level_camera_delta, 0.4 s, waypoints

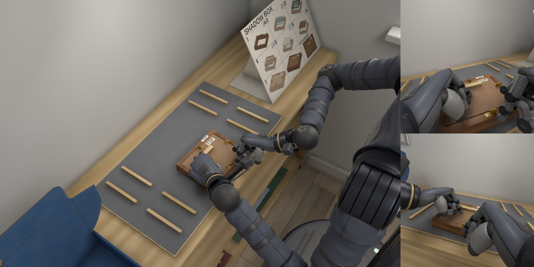R 75 935 674, -56 78 -28, -73 -31 61, 0, tips 21 44 80, 18 45 124, 6 43 74, -10 40 66, -22 39 60. L -7 940 684, 15 76 63, 74 35 -58, 0, tips 21 -44 80, 17 -49 125, 6 -44 75, -9 -41 66, -22 -38 60. Camera 1789, -3 76 65, 100 4 0

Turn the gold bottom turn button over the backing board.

R481503514500500500500t501500501i499502500m500500500r500500500l500500500 L499521501496500497500t501499500i498495501m500500500r500500500l500500500
